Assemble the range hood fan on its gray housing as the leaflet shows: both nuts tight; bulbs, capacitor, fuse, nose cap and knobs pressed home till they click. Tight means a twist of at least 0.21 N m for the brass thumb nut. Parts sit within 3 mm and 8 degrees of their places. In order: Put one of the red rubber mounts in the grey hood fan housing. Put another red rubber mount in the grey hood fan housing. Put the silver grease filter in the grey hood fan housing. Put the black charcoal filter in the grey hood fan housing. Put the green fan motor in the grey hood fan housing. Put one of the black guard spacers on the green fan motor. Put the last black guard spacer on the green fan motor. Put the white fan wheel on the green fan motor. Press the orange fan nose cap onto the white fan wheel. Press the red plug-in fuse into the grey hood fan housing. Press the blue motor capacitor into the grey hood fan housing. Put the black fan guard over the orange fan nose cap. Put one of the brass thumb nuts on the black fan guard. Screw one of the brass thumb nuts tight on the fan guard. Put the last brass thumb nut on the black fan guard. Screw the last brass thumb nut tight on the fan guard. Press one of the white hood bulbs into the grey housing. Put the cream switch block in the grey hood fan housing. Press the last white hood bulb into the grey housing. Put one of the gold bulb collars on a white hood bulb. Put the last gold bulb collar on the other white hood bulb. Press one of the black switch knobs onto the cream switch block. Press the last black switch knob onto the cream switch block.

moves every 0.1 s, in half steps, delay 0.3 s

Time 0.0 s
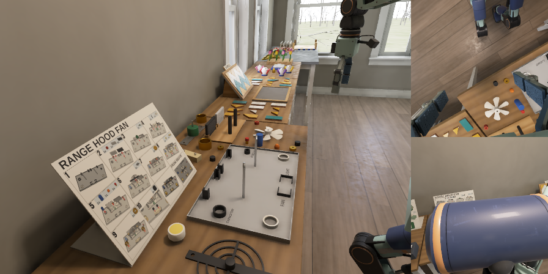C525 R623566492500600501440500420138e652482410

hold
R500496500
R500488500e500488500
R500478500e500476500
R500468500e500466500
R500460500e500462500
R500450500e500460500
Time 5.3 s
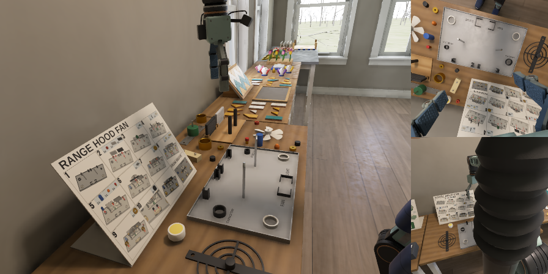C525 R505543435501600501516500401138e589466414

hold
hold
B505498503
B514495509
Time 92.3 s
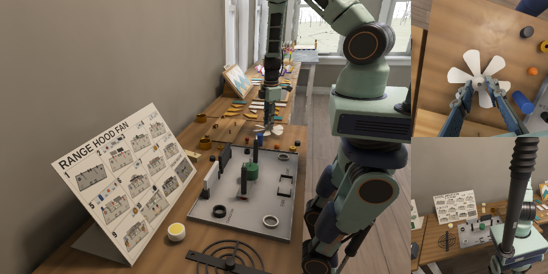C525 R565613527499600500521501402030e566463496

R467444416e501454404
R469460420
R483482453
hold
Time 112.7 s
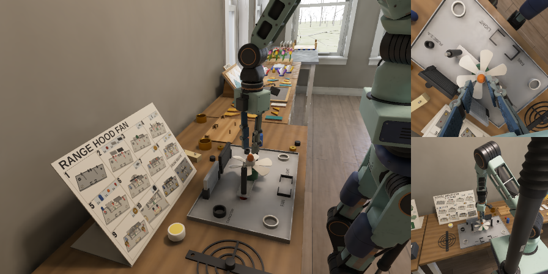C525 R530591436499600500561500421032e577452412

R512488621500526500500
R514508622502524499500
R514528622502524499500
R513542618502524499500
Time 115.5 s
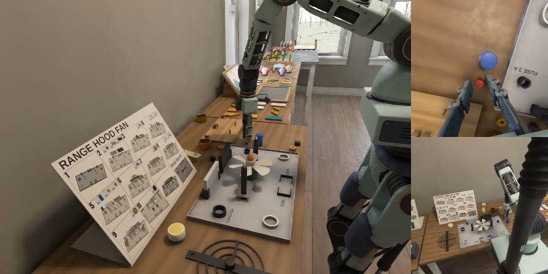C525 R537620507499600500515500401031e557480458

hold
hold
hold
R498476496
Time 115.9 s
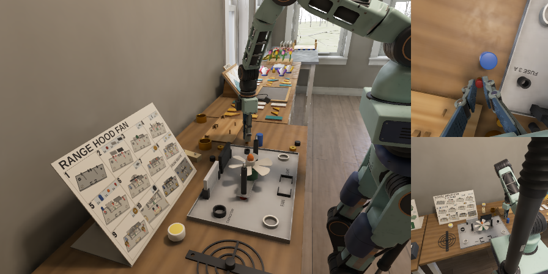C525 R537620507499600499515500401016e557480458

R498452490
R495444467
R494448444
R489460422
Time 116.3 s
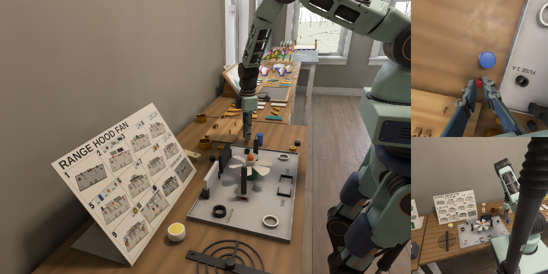C525 R537616506499600500515500401016e558479457

R488474410
R489496422e499486442
R492514445e493502462
R496530469500500500500e489514489
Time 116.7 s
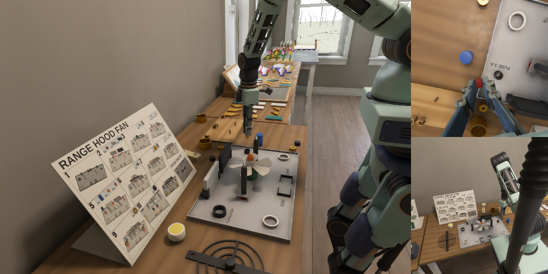C525 R535606493499600500515500401016e561468447

R498534486e487516505
R500522494
hold
R501500502
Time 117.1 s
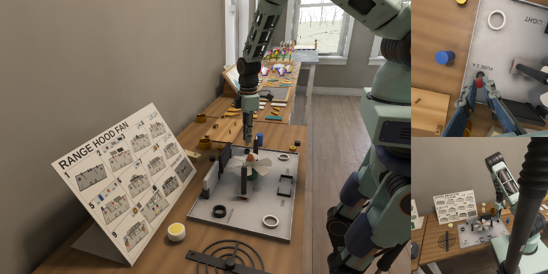C525 R534610482500600500515500401016e561468438

hold
hold
hold
R500502500
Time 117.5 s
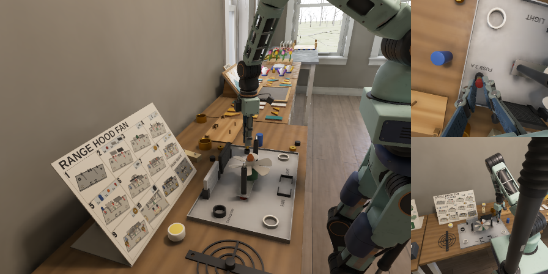C525 R534612482499600500515500401016e559469440

R500506500
R500510500499500498500
R500512500
R500512500
R498510501
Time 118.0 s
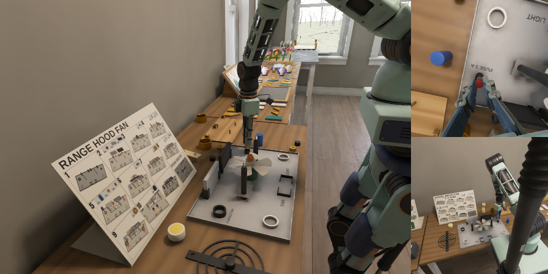C525 R534613482499600500515500401016e559469440

R498508501
R500510500
R500512500
R498514501
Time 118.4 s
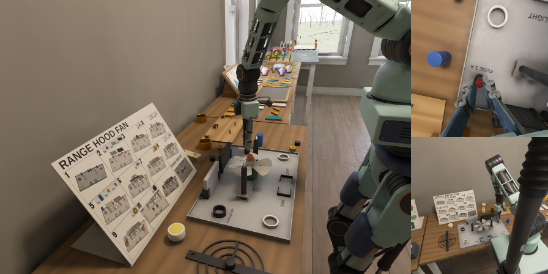C525 R534615482500600499515499401016e558472441

R498514501
R498514501
R498518501
R498520501
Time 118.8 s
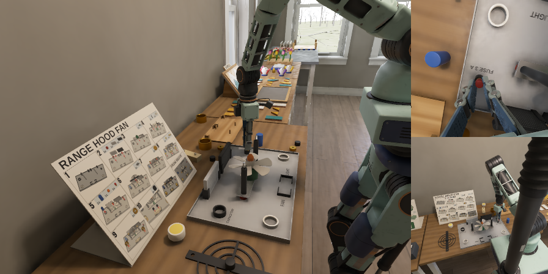C525 R534617482500600500515499401016e557473441

R498522501
R498502501
hold
hold
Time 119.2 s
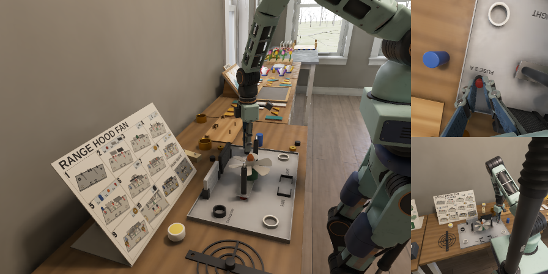C525 R534618482500600500515500401016e557474442

hold
hold
hold
R500500500500500500500
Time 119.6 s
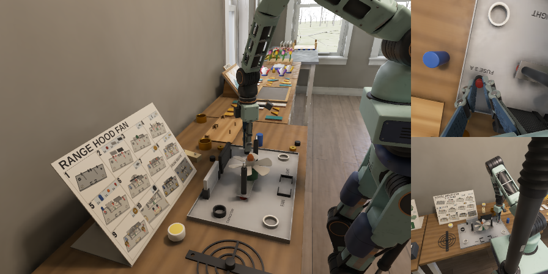C525 R534618482500600500515499401016e557474442

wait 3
R500500500500500500512
hold
R500502500
hold
hold
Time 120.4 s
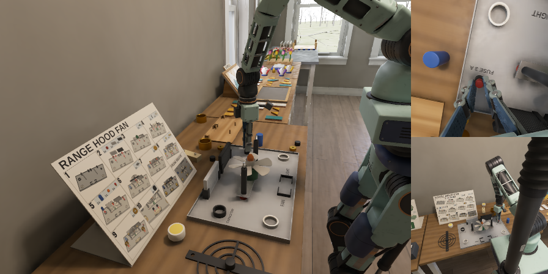C525 R534618482500600500515500401028e557473442

R500484500
R500460500
R505440507
R514432518501500502518
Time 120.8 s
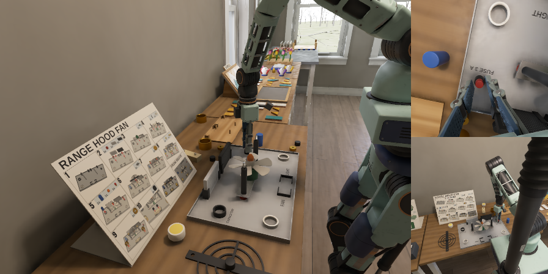C525 R534617482500600500515500401028e557473442

R531434537
R550442562e535464522
R557460569
R553478565
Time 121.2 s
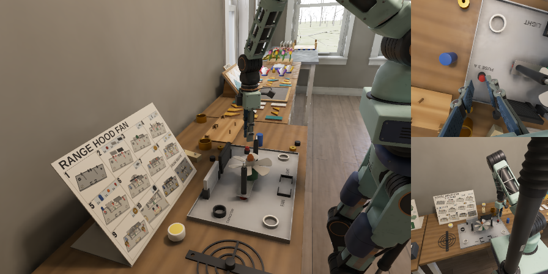C525 R536605484499600500515500401033e562465440

R542502549
R527528532
R511544515
R502544506
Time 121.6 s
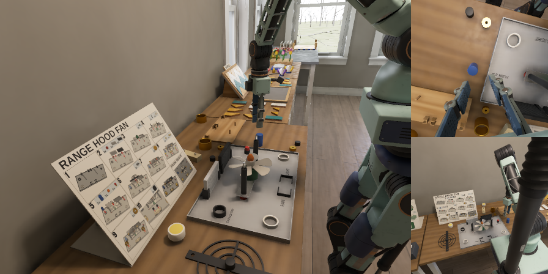C525 R548598499499600500515500401046e570459449

R501530502
hold
hold
hold
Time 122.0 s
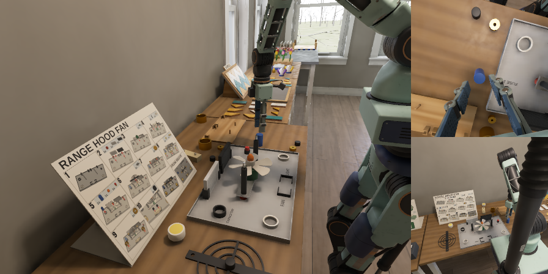C525 R550606502500600500515500401046e567463454

R500502500
R500514500
R500528500
R500538500e483526511
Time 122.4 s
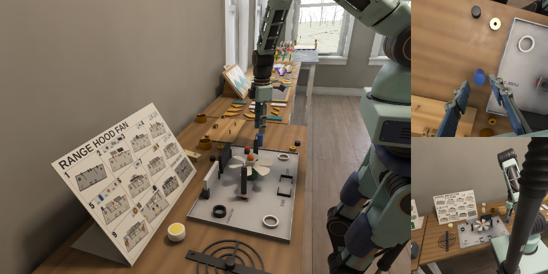C525 R550606502499600500515500401046e567464454

R500542500e481528512
R500536500e488522514
R500524500e495514513
R500512500e499506507
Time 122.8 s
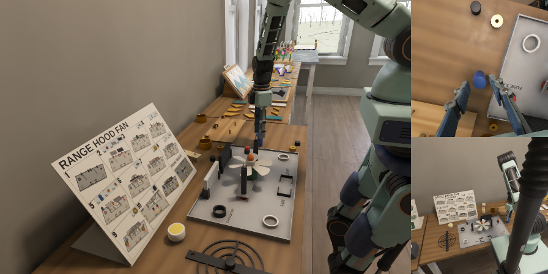C525 R550614502500600500515500401046e563470457

Re501500502
hold
R500500500502500499472
hold
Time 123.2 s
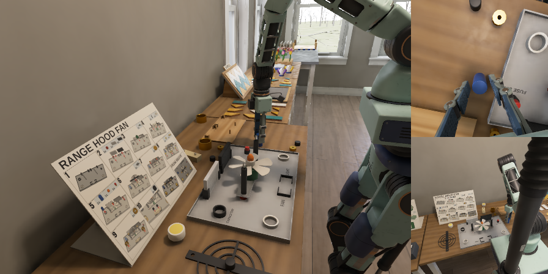C525 R550617502499600500515500401046e563472459

R502500499500500500500
R502500499
R500500500
hold
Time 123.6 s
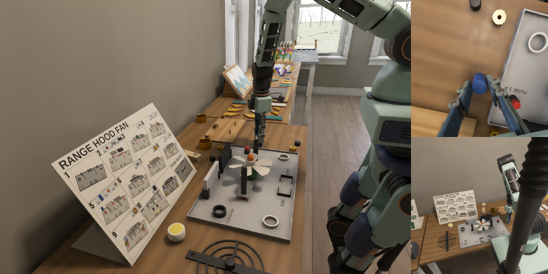C525 R549617502500600501515501401030e562472458

hold
hold
R494476492
R485450480
R469436457
